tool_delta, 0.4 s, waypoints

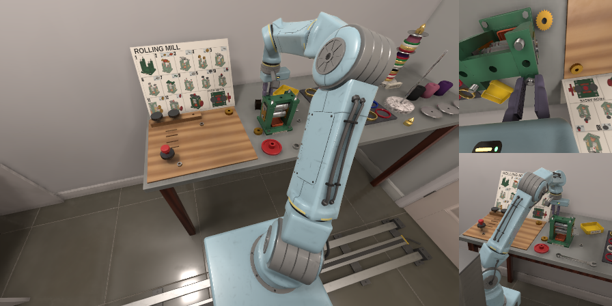R 146 396 635, 0 100 0, -96 0 -28, 16. Base. Camera 557, 0 78 63, 100 0 0

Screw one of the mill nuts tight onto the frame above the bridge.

R493497500500500599484
